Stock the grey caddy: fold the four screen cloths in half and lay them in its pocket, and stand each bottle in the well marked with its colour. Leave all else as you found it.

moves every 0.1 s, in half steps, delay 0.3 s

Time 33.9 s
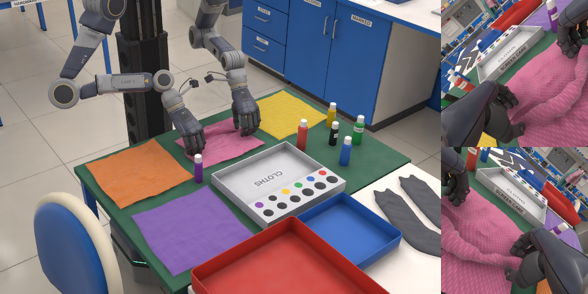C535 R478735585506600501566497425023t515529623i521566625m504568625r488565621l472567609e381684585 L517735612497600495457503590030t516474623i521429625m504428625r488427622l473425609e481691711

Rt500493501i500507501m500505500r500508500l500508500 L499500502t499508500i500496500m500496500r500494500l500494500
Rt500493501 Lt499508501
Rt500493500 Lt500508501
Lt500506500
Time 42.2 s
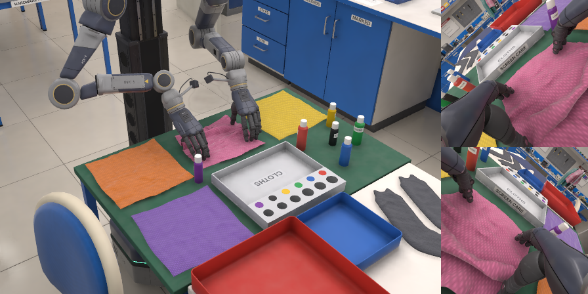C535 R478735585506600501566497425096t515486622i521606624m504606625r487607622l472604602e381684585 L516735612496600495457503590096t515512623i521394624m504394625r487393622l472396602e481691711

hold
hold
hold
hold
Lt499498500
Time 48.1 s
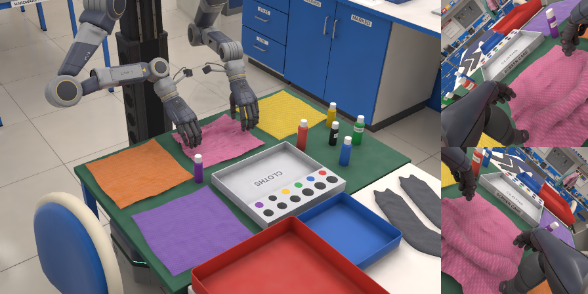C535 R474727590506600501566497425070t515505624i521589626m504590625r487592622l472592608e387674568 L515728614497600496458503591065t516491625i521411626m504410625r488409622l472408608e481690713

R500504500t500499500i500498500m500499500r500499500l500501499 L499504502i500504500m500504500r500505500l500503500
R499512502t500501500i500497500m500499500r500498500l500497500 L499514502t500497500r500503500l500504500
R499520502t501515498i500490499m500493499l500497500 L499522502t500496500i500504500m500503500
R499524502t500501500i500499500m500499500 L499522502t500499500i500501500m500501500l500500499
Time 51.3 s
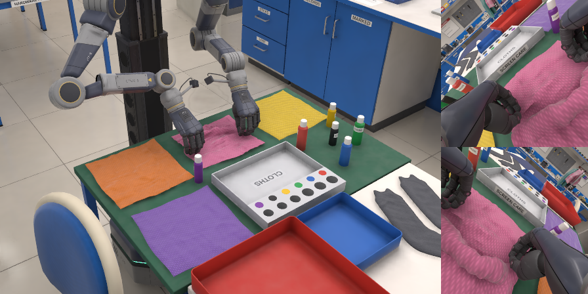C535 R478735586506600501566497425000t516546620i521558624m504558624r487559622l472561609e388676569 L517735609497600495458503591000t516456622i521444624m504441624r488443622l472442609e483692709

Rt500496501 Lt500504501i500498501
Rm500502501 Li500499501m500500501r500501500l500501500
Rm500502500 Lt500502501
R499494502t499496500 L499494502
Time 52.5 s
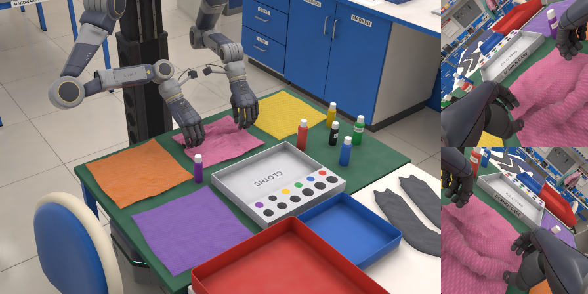C535 R476727590505600502566498425053t515513624i521581625m504580625r487580622l472582610e388675568 L514727614496600496457502590045t515484625i521423626m504424626r487424623l471422610e481691712

R498514506 L498514506
R498520503 L499520502
R499520502 L499520502
R500518500 L499518502
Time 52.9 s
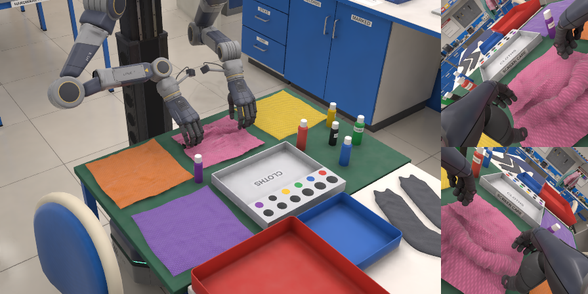C535 R475729591505600502566498425056t515511624i521582625m504583625r487583622l472585610e388676569 L513729615496600496458502591056t515489624i521418625m504417625r487417622l472416609e480689714

R499518502 L499518502
R499516502 L499516502
R500512503 L500514503
R500510503 L500510503
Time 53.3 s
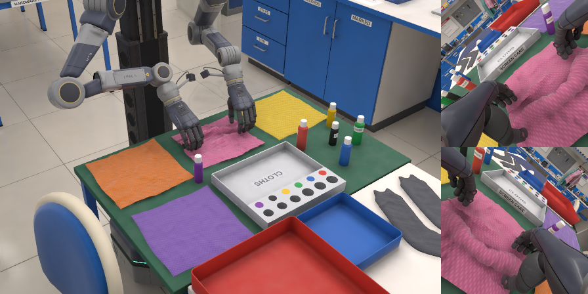C535 R475733591505600502566498425056t515511624i521582625m504583625r487583622l472585610e388676569 L513733615496600496458502591056t515489624i521418625m504417625r487417621l472415609e480689715

R499510502 L499510502
hold
R498510499t501500500 L500512503
R500510500499500502500
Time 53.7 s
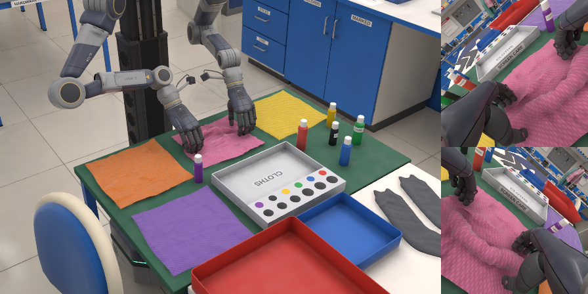C535 R475735591506600502566498425056t514511624i521582625m504583625r487583622l472585610e388676569 L513735615496600496458502591057t515489624i521418625m504417625r487417621l472415609e480689715

Rm500499500
Rt501500501 Lt500499500
Rt502492501i500508500m501507501r500507500l500507499 Lt500507500i500493500m500492500r500493500l500494499
Rt502481500i500516500m501518500r500515500l500513496 Lt500517500i500484500m500481500r500484500l500487497
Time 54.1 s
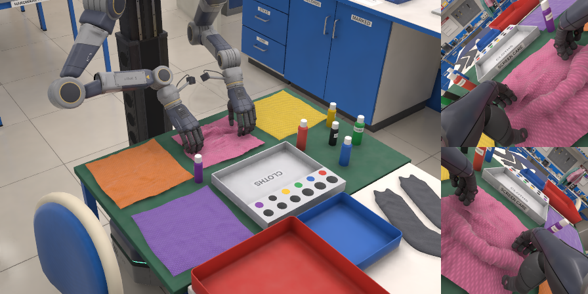C535 R475735591505600502566498425056t514511624i521582625m504583625r487583622l472585610e388676569 L513735615496600496458502591057t515489624i521418625m504418625r487417621l472415609e480689714

Rt503471496i500521499m501530499r501519500l500517493 Lt501525498i500481500m501472499r500479500l500483494
Rt502468493m500529497l500512494 Lt501530494m500481499r500486500l500487494
Rt503472492m500510499r500508499l500507496 Lt501529492i500494499m500494500r500493500
Rt501486495i500503499m500501500r500505500l500503498 Li500497499r500497500
Rt499503502m500498501 L497506508t500507497m500504501
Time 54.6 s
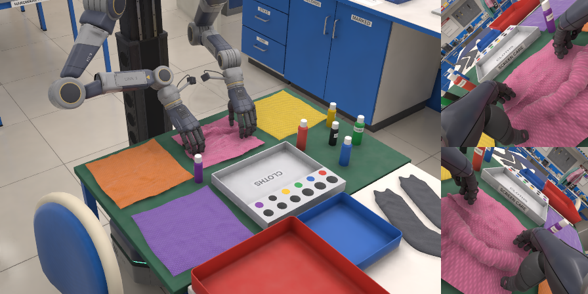C535 R476735590505600503566499425088t516500625i521601625m505606625r488600622l472600605e388676569 L514735614496600496457502590086t515498626i521399625m504394625r487398622l472400605e480690714

R500504500t498508504i500501500m500496501 Lt499494503i500497499m500507501
Rt498508504m500496502 Lt499490505m500508502
Rt499507503m500495502 Li500499500m500508502
Rt499507502m500495502 Lm500508502
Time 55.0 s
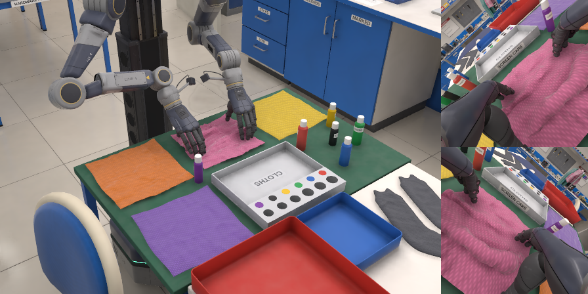C535 R475736591505600501566497425096t517481620i521606624m504611624r488607622l473601604e388677569 L513736615497600495458503591096t516521619i521395625m504388624r487394622l473398604e480689715

Rt499507502m500494501 Lt499493502m500508502
Lt499493503m500509502
Rt498506502m500493502 Lt499493503
Rm500492502 Lt500493502m500509501
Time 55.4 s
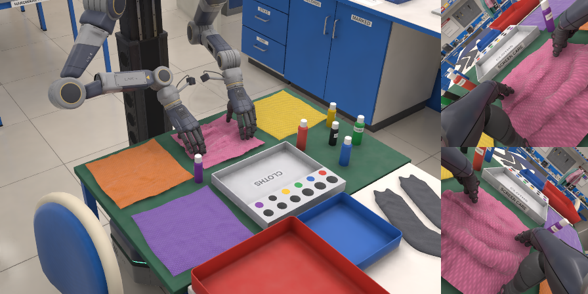C535 R475736591505600501566497425096t516485622i521606624m504610625r488607622l473602604e388676569 L513735615497600495458503590096t515516622i521394624m504391625r487394622l473398603e480689715

Rt499506502 Lt500493502m500509501
Rm501491502 Lt500493502
Lt500493502
Rm501490502 Lt500493502
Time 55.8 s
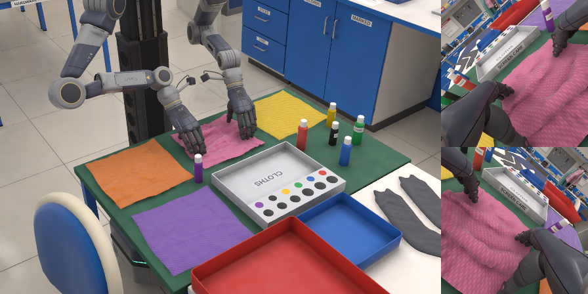C535 R475735591505600501566497425096t515487623i521606624m504610625r488607622l473602604e388676569 L513735615497600495458503590096t515514622i521394624m504393625r487394622l473398603e480689715

Rm500490501 Lt500492502
R499504502m500489501 L499506502m500508502
R499492502t499506501 L499492502
R500476500m500491502 L500476500
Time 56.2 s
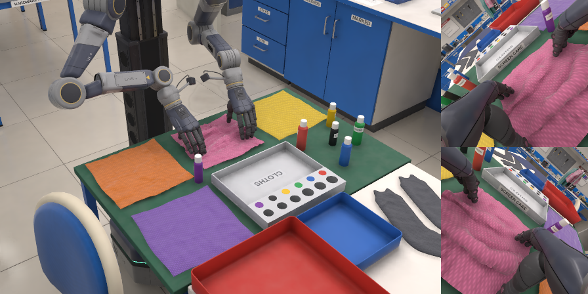C535 R475735591505600501566497425096t515487623i521606624m504609625r488607622l473602603e388676569 L513735615497600495458503591096t515513623i521394624m504394625r487394622l473397603e480689715

R505464489t500501500m500500501 L506466492t500499500m500501500
R512464479t500496499m500506499 L511464481t500504499m500494499
R522474466t501495499m500507499 L517472470t500506499m500493499
R528484458m500505499e509492487 L521484464m500495499
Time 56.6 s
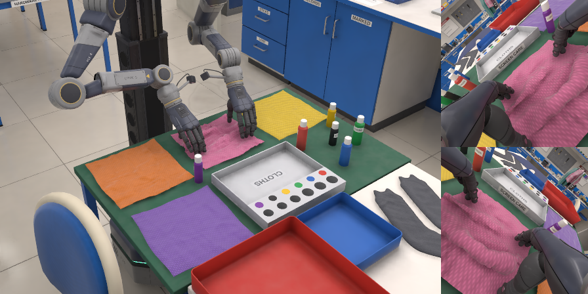C535 R476732591505600502566498425094t514493624i521606624m504599626r488607622l473602603e388676569 L513732615496600496458502591094t515506624i521394624m504401627r487394622l473397603e480690713

R525498461e511492488 L519498467
R518508471 L516508474
R509514487 L508516489
R501518498 L501520498
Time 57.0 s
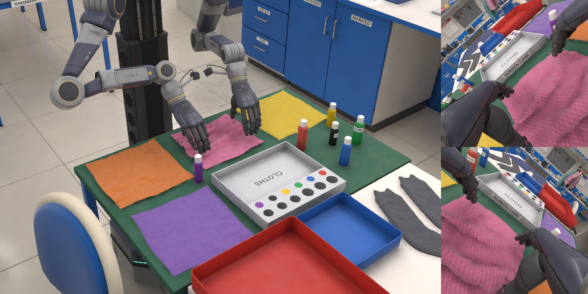C535 R480727583505600502566499425096t515488623i521606624m504606626r488607622l473602603e390674567 L517727608496600496458502591096t515512623i521394624m504394626r487394622l473397603e485695705

R499520502 L499520502
R499520502 L499520502
R499520502 L500518503
R500516500 L500516503
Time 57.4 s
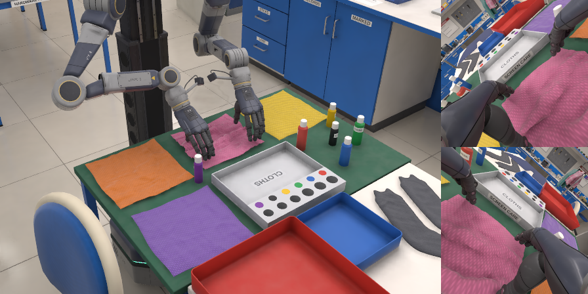C535 R482731580505600502566499425096t515488623i521606624m504606625r488607622l473603603e390675567 L519731605496600496458502591096t515512623i521394624m504394625r487394622l473397603e486695703

R500512503 L499512502
R500508503 L499508502
R499504502 L499506502
hold
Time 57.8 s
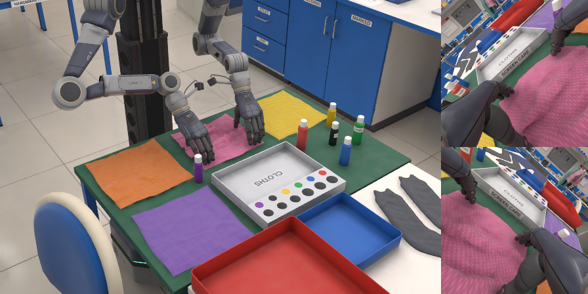C535 R482735580505600502566498425096t515488623i521606624m504606625r488607622l473603603e390676568 L519735605496600496458502591096t515512623i521394624m504394625r487394622l473397603e485695704

hold
Lm500499500
Rt499503501i500498501m500497500r500497500l500499501 Lt500496501i500503501m500503500r500504500l500501501
Rt499504501i500496501m500495500r500496500 Lt500495501m500504500
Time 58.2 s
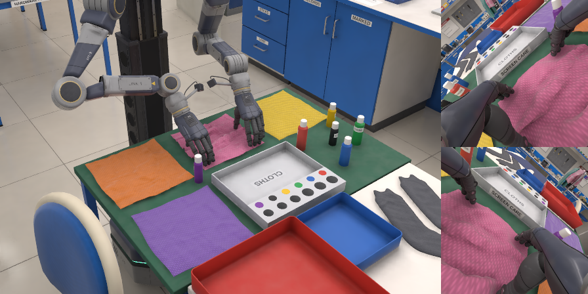C535 R482735580505600502566498425096t515488623i521606624m504606625r488607622l473603603e390676568 L519735605497600496457503590096t515513623i521394624m504394625r487394622l473397603e485695704

Rt499506502i500498501m500496501r500498500l500498501 Lt500493502i500505501r500501500l500502501
Rt500508502i500499500m500498501r500495499l500497502 Lt500491503i500504501m500502501r500505500l500504502
Rt500520504i500496501m500495501 Lt500483504i500507502m500505501r500506500
Rt501530503i500490502m500492501 Lt500476503i500510502m500507501
Rt501534502i500489502m500490501 Lt501469503i500513502m500510501
